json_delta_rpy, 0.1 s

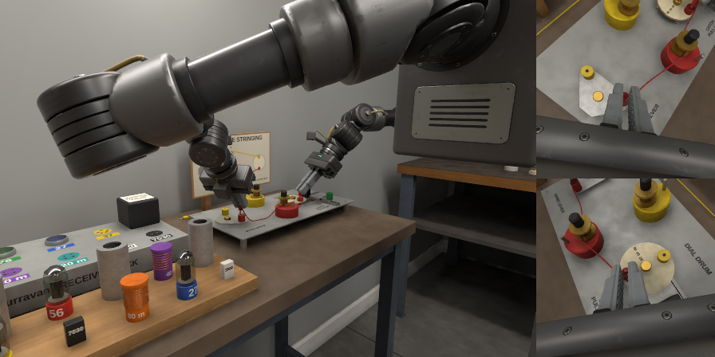R 508 -55 78, 23 67 -70, 95 -31 1, 8. L 507 174 84, 29 -58 -76, -89 -45 1, 9. Base. Camera -110 659 309, 71 -67 -21, -68 -73 0

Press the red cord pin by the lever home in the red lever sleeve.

{"right": {"grip": 0.00}, "left": {"position": {"x": -1.0, "y": -1.0, "z": 0.0}, "grip": 0.00}}
